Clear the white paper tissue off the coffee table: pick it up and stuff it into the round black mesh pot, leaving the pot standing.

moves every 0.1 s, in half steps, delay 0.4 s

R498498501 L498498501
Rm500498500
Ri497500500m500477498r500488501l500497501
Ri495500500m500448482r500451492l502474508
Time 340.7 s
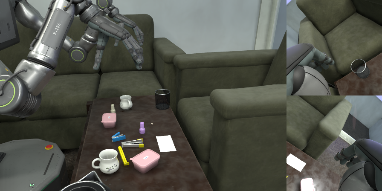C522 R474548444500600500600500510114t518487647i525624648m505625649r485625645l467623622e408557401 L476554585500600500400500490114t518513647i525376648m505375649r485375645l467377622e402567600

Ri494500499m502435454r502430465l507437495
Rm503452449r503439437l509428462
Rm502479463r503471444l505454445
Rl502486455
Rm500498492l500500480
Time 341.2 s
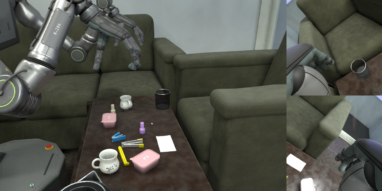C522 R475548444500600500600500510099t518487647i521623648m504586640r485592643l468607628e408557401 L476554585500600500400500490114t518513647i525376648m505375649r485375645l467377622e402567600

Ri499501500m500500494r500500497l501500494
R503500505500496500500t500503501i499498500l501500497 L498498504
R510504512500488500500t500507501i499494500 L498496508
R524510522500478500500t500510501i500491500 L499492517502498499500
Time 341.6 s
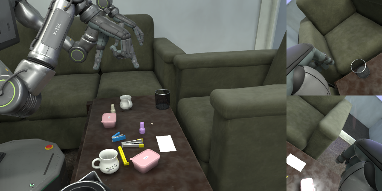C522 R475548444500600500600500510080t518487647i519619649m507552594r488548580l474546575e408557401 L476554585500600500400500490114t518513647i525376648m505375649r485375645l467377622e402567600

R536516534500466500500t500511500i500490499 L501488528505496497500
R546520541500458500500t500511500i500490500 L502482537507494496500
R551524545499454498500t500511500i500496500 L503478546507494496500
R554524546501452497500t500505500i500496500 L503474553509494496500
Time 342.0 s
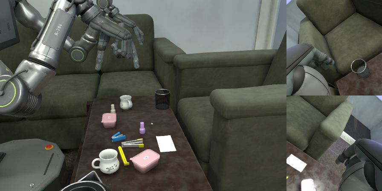C522 R476549445500600500599500513073t518492648i518614650m507552588r488547578l475546571e409557402 L476554585500600500400500490114t518513647i525376648m505375649r485375645l467377622e402567601

R554526546501452497500t500504500i500497500 L502472558509492496500
R554526546502452499500t499500500i500499500 L503470563511492495500
R555526548502450499500t500512500i501489500m500500498r500501499l500500499 L501466564511492495500
R555526548502450499500t500501500i500499500m501500500r500501500l500501500 L501466564511492495500
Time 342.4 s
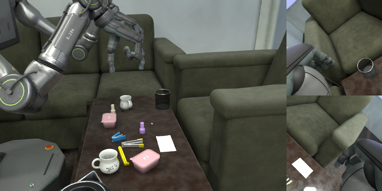C522 R483553451499600499594501535055t518506648i518605649m507552588r488547578l475546571e411558407 L477552591502600504401502487114t518513647i525376648m505375649r485375645l467377622e402565605

R555526548501450497500t500504500i500496500 L500466562509492496500
R555526548501452497500t500497500i500505500m500500501r500500501l500500501 L499468558509492496500
R557526547501452497500i500503500 L499468553508492495500
R555526548502452499500 L498472544507494496500
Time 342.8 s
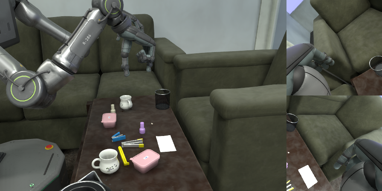C522 R492557459499600500580501560045t518512648i518597649m507552587r488548578l475546570e415558413 L478547601504599510402505483114t518513647i525376648m505375649r485375645l467377622e403562612

R556526545502452499500 L497476535507494496500
R554524546502450499500 L496482524
R554524546501452497500 L498488516
R550524544499454498500
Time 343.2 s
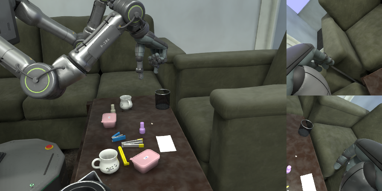C522 R502562466499600500561501579048t518511648i518601649m507552588r488548579l474547571e421554422 L478542611506599515403509479114t518513647i525376648m505375649r485375645l467377622e403558619

R547520539499458498500
R538516533499466498500
R528512525501474497500 L497498499
R515506516501484497500
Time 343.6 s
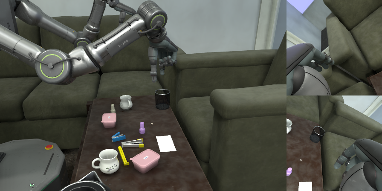C522 R510566473499600500540500592048t518510648i518601649m507552588r488548579l474546571e429546431 L478540615507598517403511478114t518513647i525376648m505375649r485375645l467377622e403556623

R505502508
hold
hold
hold
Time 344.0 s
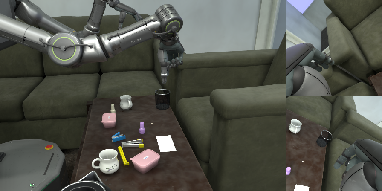C522 R518570479499600500519500598048t518510648i518601649m507552588r488548579l474546571e436535440 L478540615507598517403511478114t518513647i525376648m505375649r485375645l467377622e403555623

R497498499500500500500
hold
L496496501
hold
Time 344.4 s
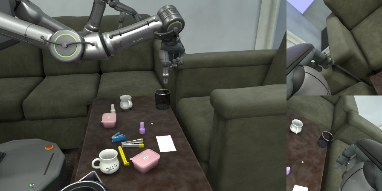C522 R518570479500600500517500599048t518510648i518601649m507552588r488548579l474546571e437533442 L478540615507598517403511478114t518513647i525376648m505375649r485375645l467377622e403556623

hold
L497496499
hold
hold
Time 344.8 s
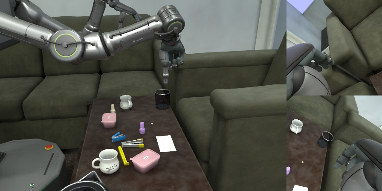C522 R518570479500600500516500599048t518510648i518601649m507552588r488548579l474546571e437533442 L478540615507598517403511478114t518513647i525376648m505375649r485375645l467377622e403556623

R497498499 L497498499
R497504499 L497504499
R497512499e503506505 L497512499e501516494
R497526499e503520505 L497526499e502528496
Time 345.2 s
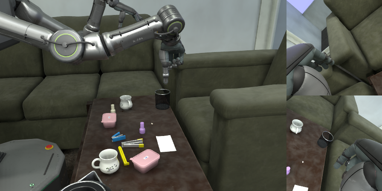C522 R518570479500600500516500599048t518510648i518601649m507552588r488548579l474546571e437533442 L478539615507598517403511478114t518513647i525376648m505375649r485375645l467377622e403555623

R497538499e503534505 L499538498e504542495
R497548499e503542505 L500548500e502552496
R497558499e503548505 L499558498e498560494
R497562499e502552506 L497564499e496564493
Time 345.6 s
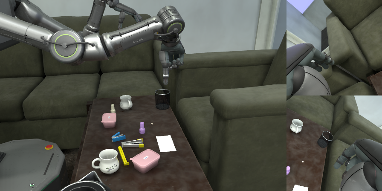C522 R518571479500600500516500599048t518510648i518601649m507552588r488548579l474546571e437533442 L478541615507598517403511478114t518513647i525376648m505375649r485375645l467377622e403556623

R497564499e502552506 L497564499e496564493
R497556499e503550505 L497556499e499558496
R497552499e503548505 L497552499e502556496
R497552499e503548505 L497552499e502556496
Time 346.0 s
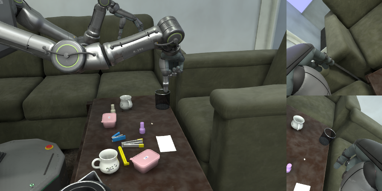C522 R518580479500600500517500599048t518510648i518601649m507552588r488548579l474546571e437541442 L478549615507598517403510478114t518513647i525376648m505375649r485375645l467377622e403564623

R497554499e503550505 L498554501e501558497
R497556499e503550505 L498556501e499560496
R497554499e503550505 L498554501e502558496
R497554499e503550505 L497556499e502558496
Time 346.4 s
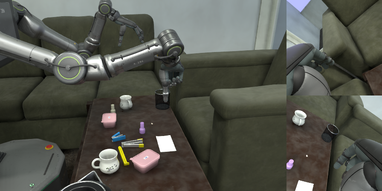C522 R518590479500600500517500599048t518510648i518601649m507552588r488548579l474546571e437550442 L478559615507598517403511478114t518513647i525376648m505375649r485375645l467377622e402573623

R497554499e503552505 L499556498e501560494
R497556499e503552505 L499556498e501560494
R497556499e503552505 L499556498e501560494
R497556499e503552505 L497556499e501558497
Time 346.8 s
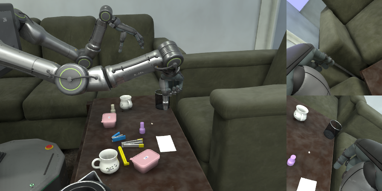C522 R518599479500600500517500599048t518510648i518601649m507552588r488548579l474546571e437559442 L478568615507598517403511478114t518513647i525376648m505375649r485375645l467377622e402583623

R497554499e503552505 L497554499e501558497
R497556499e503552505 L498556501e501558497
R497556499e503552505 L498556501e501558497
R497554499e503552505 L498554501e502558496
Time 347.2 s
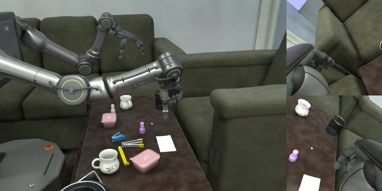C522 R518608479500600500517500599048t518510648i518601649m507552588r488548579l474546571e437568442 L478578615507598517403511478114t518513647i525376648m505375649r485375645l467377622e402592623

R497554499e503552505 L497554499e502558496
R497554499e503552505 L499554498e502558496
R497550499e502550503 L499552498e502556496
R497542499e504546502 L499544498e506550498
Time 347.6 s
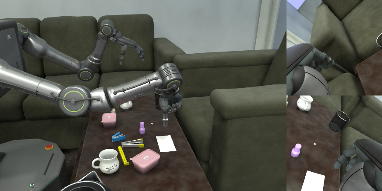C522 R518618479500600500517500599048t518510648i518601649m507552588r488548579l474546571e437578442 L478587615507598517403511478114t518513647i525376648m505375649r485375645l467377622e402601623

R497532499e505536504 L498532501e506538498
Re505522504 L498518501e506524498
R498508501
hold
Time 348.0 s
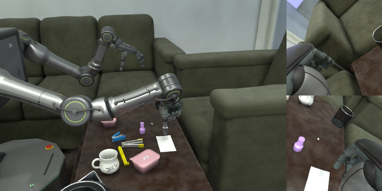C522 R518626479500600500517500599048t518510648i518601649m507552588r488548579l474546571e437587442 L478595615507598517403511478114t518513647i525376648m505375649r485375645l467377622e403611623

hold
R497502499
R497508499
R496520498
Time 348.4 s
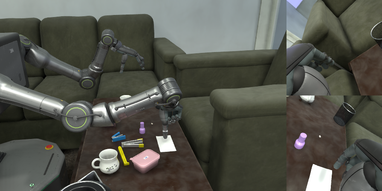C522 R518630479500600500516500599048t518510648i518601649m507552588r488548579l474546571e438592442 L478599615507598517403511478114t518513647i525376648m505375649r485375645l467377622e403615623

R496534498
R496544498
R496548498
R497544499
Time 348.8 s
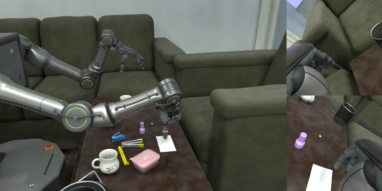C522 R518631479500600500517500599048t518510648i518601649m507552588r488548579l474546571e438593442 L478599615507598517403511478114t518513647i525376648m505375649r485375645l467377622e403615623

R497538499
R496532501
R496526501
R497518499
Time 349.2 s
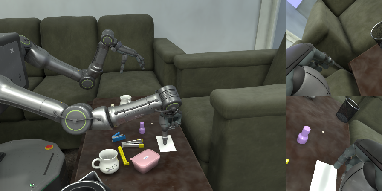C522 R518638479500600500517500599048t518510648i518601649m507552588r488548579l474546571e437595442 L478599615507598517403511478114t518513647i525376648m505375649r485375645l467377622e403615623

R497510499
R497506499
Rt500499500
hold
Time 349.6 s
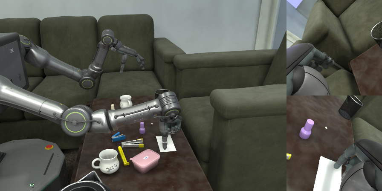C522 R518643479500600500517500599048t518510648i518601649m507552588r488548579l474546571e436597443 L478599615507598517403511478114t518513647i525376648m505375649r485375645l467377622e403615623

Ri499501500
hold
Rt499500500i499500500
Rt500501500i500499500
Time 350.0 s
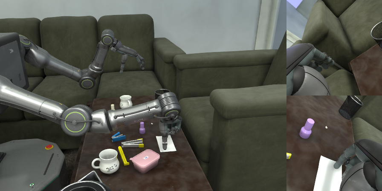C522 R518643479500600500516500599049t518510648i518601649m507552588r488548579l474546571e436597443 L478599615507598517403511478114t518513647i525376648m505375649r485375645l467377622e403615623

R497504499t500506500i500494500m500500499r500500499l501500498
Rt500512499i501488499m500500496r500500496l501500497
Rt500515499i501486499
Rt500515499i501486499m500500496r500500496l501501497
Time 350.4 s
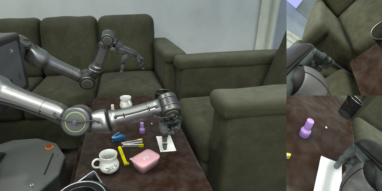C522 R518643479500600500516500599049t518510648i518601649m507552588r488548579l474546571e436597443 L478599615507598517403511478114t518513647i525376648m505375649r485375645l467377622e403615623

R497502499t501513499i501487499m500500496r500500497l501501497
R497492499t501512499i501489499r500500497l501501497
R497478499t501510499i501490499m500500496r500501497l500500497
R497456502t500509499i500492499m500500496r500501497l500500497
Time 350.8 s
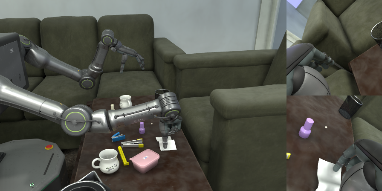C522 R518643479500600500517500599033t518521648i519590648m507552585r488548575l475547568e436597443 L478599615507598517403511478114t518513647i525376648m505375649r485375645l467377622e403615623

R497436507t500507499i500493499r500501497
R499418513t500507499i500493499m500500497r500501497l500501497
R499406520t499494502i498506502m500500511r500499508l500499508
R499414520t499496502i498505502m500500511
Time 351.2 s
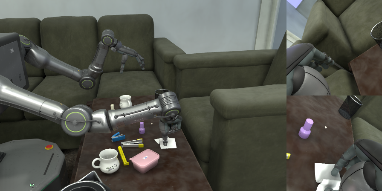C522 R518642479500600500517500599012t519535646i520577647m507552580r488548572l475548565e436597443 L478599615507598517403510478114t518513647i525376648m505375649r485375645l467377622e403615623

R497444514t499498502i499502502
Rt500503501
Rt500505500i500496500
Rt500505500i500495500
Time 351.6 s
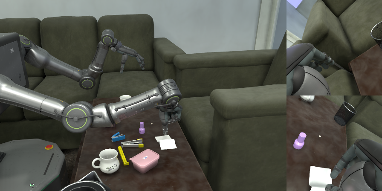C522 R518629481500600500516500599008t518537647i519575648m507551582r489548573l475547566e437593443 L478599615507598517403511478114t518513647i525376648m505375649r485375645l467377622e403615623

Rt500505500i500495500
Rt500504500i501495500
Rt500504500i501495500
Rt500504500i501495500
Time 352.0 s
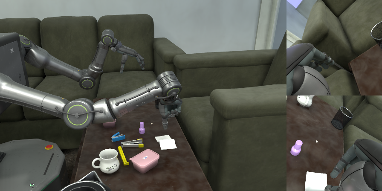C522 R518625483500600500517500599007t518538648i518574649m507552588r488548578l474547571e439591443 L478599615507598517403511478114t518513647i525376648m505375649r485375645l467377622e403615623

Rt499504500i500495500
Rt499504500i500495500
Rt500497500i500503500
R497504499t500492500i499507500
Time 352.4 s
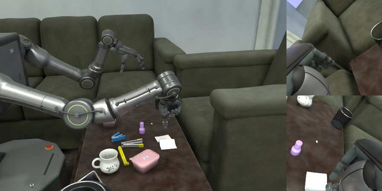C522 R518625483500600500517500599000t518544648i519568649m507552588r488548578l474547571e439591443 L478599615507598517403511478114t518513647i525376648m505375649r485375645l467377622e403615623

R498510497500498500500t501489500i499511500
R498518497500496500500t500488500i498512500
R498524497500494500500t500488500i499512500
R498528497500492500500t500488500i500512500
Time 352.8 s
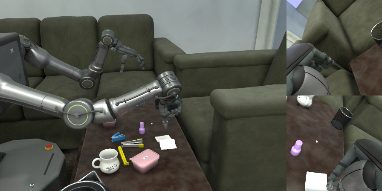C522 R518625483500600500517500599000t518546648i519565649m507552588r488548578l474547571e439591443 L478599615507598517403511478114t518513647i525376648m505375649r485375645l467377622e403615623

R497532495500492500500t500489500i500512500
R497532495500492500500t500489500i500512500
R498534497500492500500t500489500i499511500
R498534497t500490500i500509500
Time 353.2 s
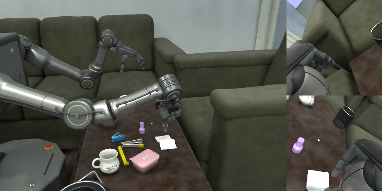C522 R518628482500600500514500599016t518532648i518579649m507552588r488548578l474547571e438591444 L478599615507598517403511478114t518513647i525376648m505375649r485375645l467377622e403615623

R499532498501494497500t500494500
R497532499
R497530499
R497528499500500500500
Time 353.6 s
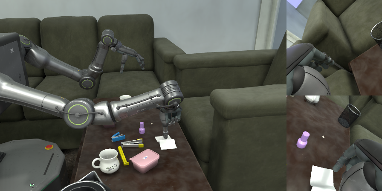C522 R518634482499600500510500600037t518518648i518594650m507552588r488548578l474547571e439591444 L478599615507598517403511478114t518513647i525376648m505375649r485375645l467377622e403615623

R497524499
R497518499
R497516499
R497512499
